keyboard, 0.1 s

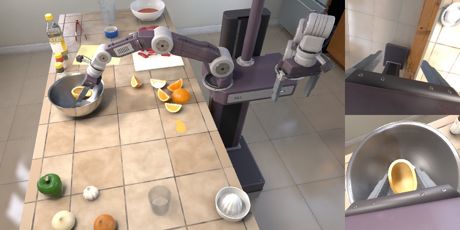R -443 867 993, -57 82 -4, -7 0 100, 68. L 416 645 727, 0 100 0, -98 0 -20, 110. Camera 963, 0 72 70, 100 0 0

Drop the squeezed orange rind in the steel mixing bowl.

R> r1 s1 z37
